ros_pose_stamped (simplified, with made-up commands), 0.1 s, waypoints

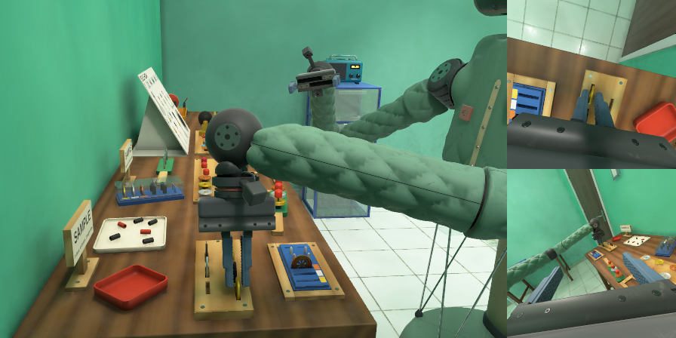R 596 -91 260, 38 92 -7, 90 -39 -19, 110. L 882 537 38, 1 24 -97, 100 -5 0, 13. Base. Camera 961 1151 383, -16 -95 -27, -99 16 2
right_pose: {position: {x: 0.5957, y: -0.0912, z: 0.2603}, orientation: {x: -0.646, y: -0.346, z: -0.526, w: 0.432}}
right_gripper: {position: 0.1100}
left_pose: {position: {x: 0.8819, y: 0.5374, z: 0.0378}, orientation: {x: -0.719, y: -0.684, z: -0.087, w: 0.086}}
left_gripper: {position: 0.0128}
base: {forward: 0.0000, left: 0.0000, turn_left: 0.000}

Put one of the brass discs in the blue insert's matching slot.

right_pose: {position: {x: 0.5956, y: -0.0912, z: 0.2603}, orientation: {x: -0.645, y: -0.346, z: -0.527, w: 0.432}}
left_pose: {position: {x: 0.8800, y: 0.5382, z: 0.0384}, orientation: {x: -0.719, y: -0.684, z: -0.088, w: 0.086}}
base: {forward: -0.0005, left: -0.0003, turn_left: 0.000}
